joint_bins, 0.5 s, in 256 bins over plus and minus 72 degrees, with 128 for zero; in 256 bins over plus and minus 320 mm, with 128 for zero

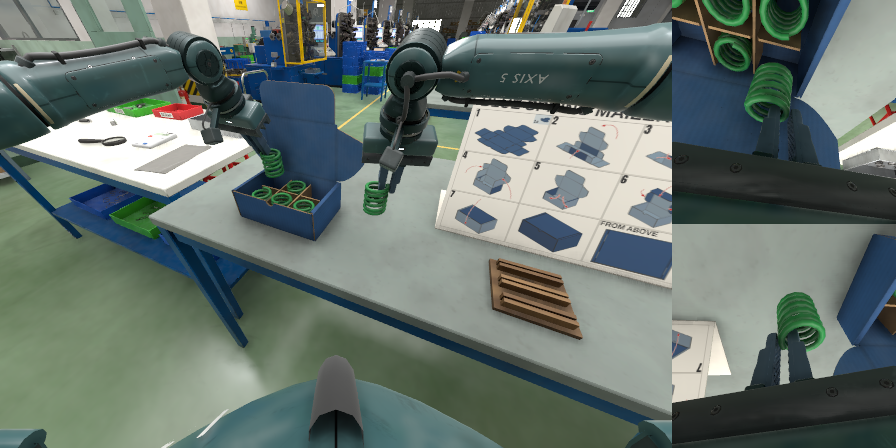R joints 118 29 -103 96 -80 83 -108, 503 -102 130, 27 -2 -96, 11 99 1, 10. L joints 110 34 -100 73 98 -68 14, 643 178 149, 45 -20 -87, 42 91 1, 11. Torso joints 243. Base. Head 0 40. Camera 114 0 360, 76 0 -65, 0 -100 0

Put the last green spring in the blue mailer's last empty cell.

128 128 128 128 128 128 128 1 123 129 127 131 125 132 129 0 128 128 128 128 128 128
